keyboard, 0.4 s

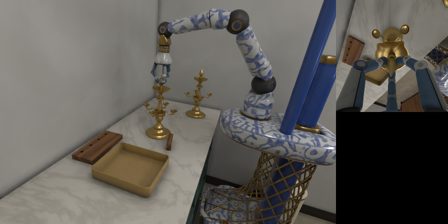R -17 237 985, -1 100 -1, 96 1 -27, 24, tips 0 -21 146, 17 9 145, -17 10 146. Base. Camera 555, 3 39 92, 100 -7 0

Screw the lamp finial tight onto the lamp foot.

> x12 thumb 0 -26 13 index 32 14 22 middle -29 20 22
